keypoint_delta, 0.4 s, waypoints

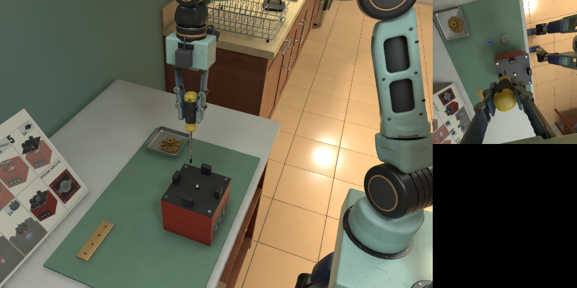R -37 517 688, 0 99 -14, 95 -5 -32, 31. Base. Camera 855, 3 67 74, 100 -5 0

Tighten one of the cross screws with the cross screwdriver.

R488519483526499514469504552
